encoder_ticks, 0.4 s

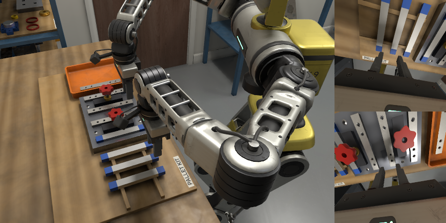R joints 114 12 -116 90 -65 71 48, 443 -19 943, 0 0 -100, 34 -94 0, 31. L joints 106 59 -103 124 -82 86 84, 357 215 943, -1 -1 -100, 34 -94 1, 38. Torso joints 372. Base. Camera 340 728 1520, -2 -75 -67, -100 3 0
3347,2184,723,3070,1307,2854,2595,31,3254,2717,877,3461,1113,3024,3002,38,372,0,0,2048

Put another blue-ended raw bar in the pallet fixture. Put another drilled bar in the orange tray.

3324,2096,737,3040,1305,2837,2656,31,3240,2809,864,3494,1076,3030,2953,38,372,0,0,2048
